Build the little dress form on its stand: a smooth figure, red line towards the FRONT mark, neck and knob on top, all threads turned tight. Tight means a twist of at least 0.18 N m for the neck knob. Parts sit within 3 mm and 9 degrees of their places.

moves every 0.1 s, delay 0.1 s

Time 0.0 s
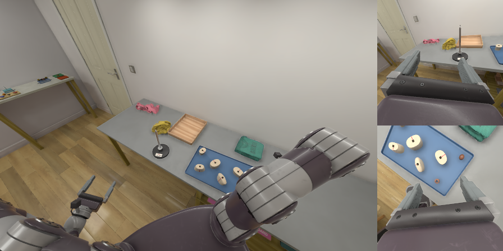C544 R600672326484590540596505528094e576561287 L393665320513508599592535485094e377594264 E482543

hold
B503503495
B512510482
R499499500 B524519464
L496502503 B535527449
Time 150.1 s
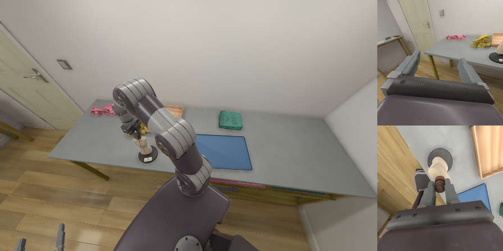C553 R423665353500600500542500591026e464562320 L359663243454508589584535541094e380591188 E447552

hold
R502499500500498500510
R502499500500492500508
R502498500500477500500
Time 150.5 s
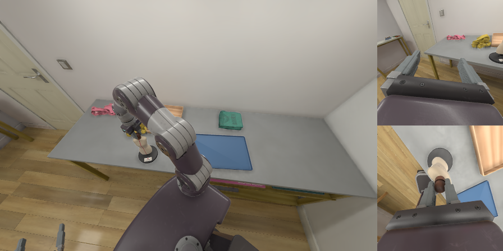C553 R423665353500600500545500589026e464562320 L359663243454508589584535541094e380591188 E447552

R501498500500462500500
R501498500500455500500
R501498500500457500487
R501498500500474500500
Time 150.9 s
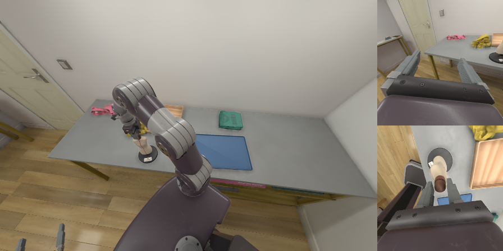C553 R423664353501600500498500600034e464561320 L359663243454508589584535541094e380591188 E447552

R502498500500493501500
R502498500500502501500
R502498500500506500493
R502498500500521500504
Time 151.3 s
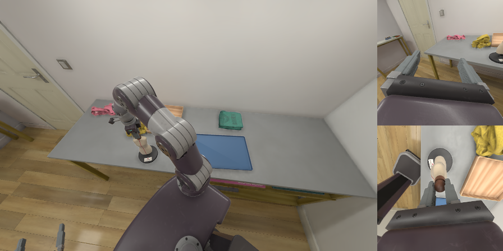C553 R424664353500600500477500597026e464561320 L359663243454508589584535541094e380591188 E447552

R501498500500537500500
R501498500500544500500
R501499500500542500500
R501499500500528500500
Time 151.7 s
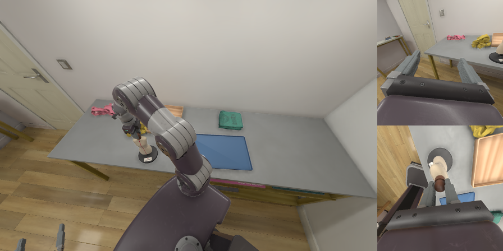C553 R424664353500600500521500598026e464561320 L359662243454508589584535541094e380591188 E447552

R502499500500514500500
hold
hold
R501499500500497500510
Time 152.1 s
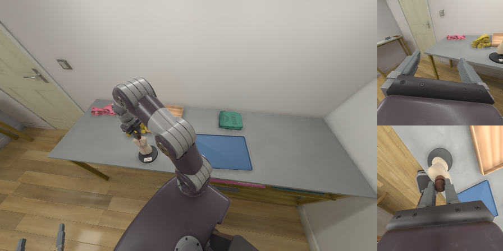C553 R424664353500600500546500589026e464561320 L359663243454508589584535541094e380591188 E447552

R501499500500492500508
R502499500500475500500
R502499500500459500500
R501499500500451500500
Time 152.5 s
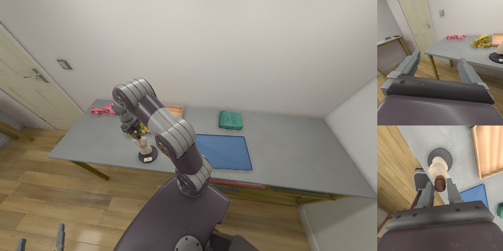C553 R423664353501600500530500595034e464561320 L359663243454508589584535541094e380591188 E447552

R501499500500453500487
R501499500500472501500
R502499500500492501500
R502499500500501500500
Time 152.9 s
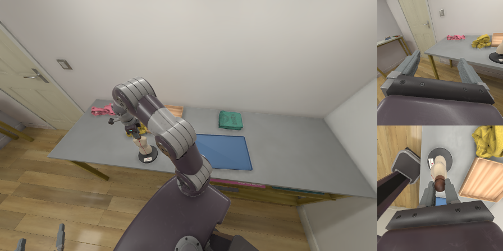C553 R423664353500600500471500596026e464561320 L359663243454508589584535541094e380591188 E447552

R502499500500506500493
R502499500500522500504
R502499500500540500500
R501499500500548500500
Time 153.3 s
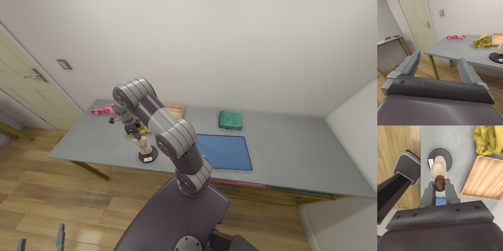C553 R424664353500600500484500599026e464561320 L359663243454508589584535541094e380591188 E447552

R501499500500546500500
R501499500500530500500
R501499500500514500500
hold
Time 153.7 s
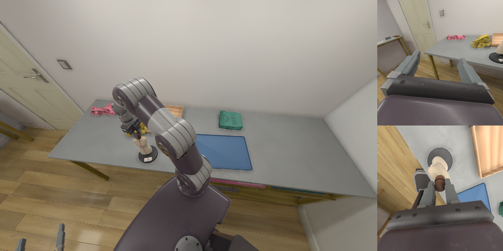C553 R424664353501600500542500591026e464561320 L359663243454508589584535541094e380591188 E447552

R501499500500502501500
hold
hold
R502499500500500500519
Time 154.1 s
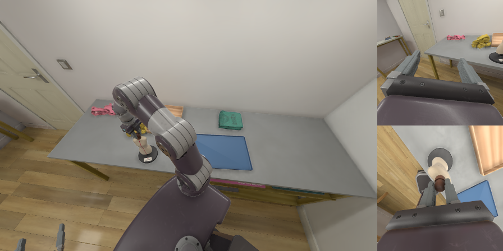C553 R423664353500600500546500589026e464561320 L359662243454508589584535541094e379591188 E447552

hold
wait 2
R501499500
R501494500
R502487500500501500500
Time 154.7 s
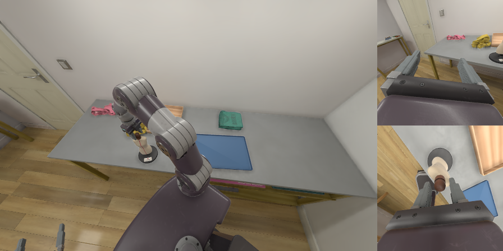C553 R424663353500600500546500589045e464561320 L359663243454508589584535541094e380591188 E447552

R506478501500502500500
R513473502500503500500
R528480505500507500500
R543490508500510500500
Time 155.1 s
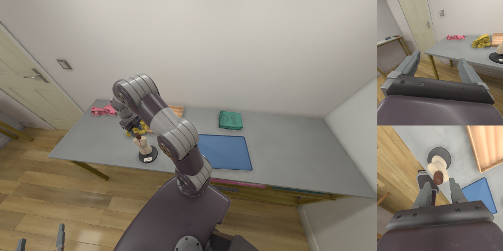C553 R426655354500600500548500588045e468556317 L359663243454508589584535541094e380591188 E447552

R550497510500512500500
R550498510500513500500
R546498509500512499500
R541499507500510499500
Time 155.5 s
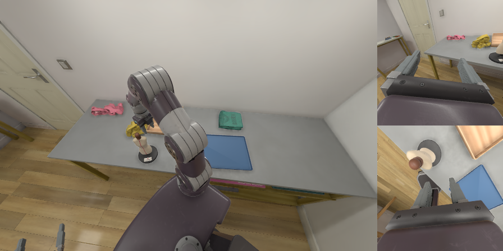C553 R445653358499600500562500578045e479551316 L359662243454508589584535541094e379591188 E447552

R530499506500507499500
R519499504500505499500
hold
R503500500
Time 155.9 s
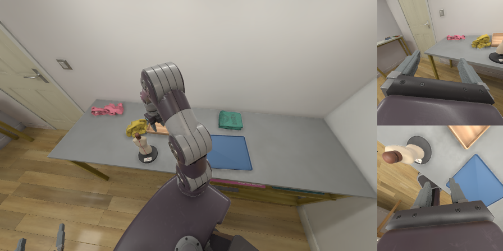C553 R457652360500600500571500571045e485549316 L359662243454508589584535541094e379591188 E447552

hold
R502499500
hold
hold
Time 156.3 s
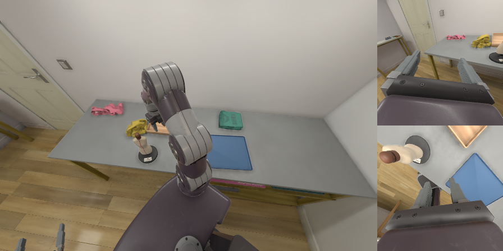C553 R458652360500600500571500570045e486549316 L359663243454508589584535541094e379591188 E447552

hold
hold
hold
hold
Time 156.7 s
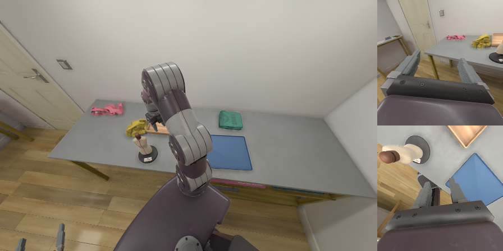C553 R458652360500600500571500570045e486549316 L359662243454508589584535541094e379591188 E447552

hold
hold
hold
hold
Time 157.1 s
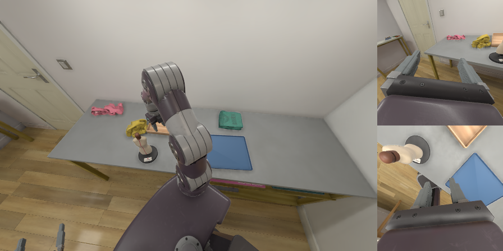C553 R458652360500600500571500570045e486549316 L359662243454508589584535541094e379591188 E447552

done
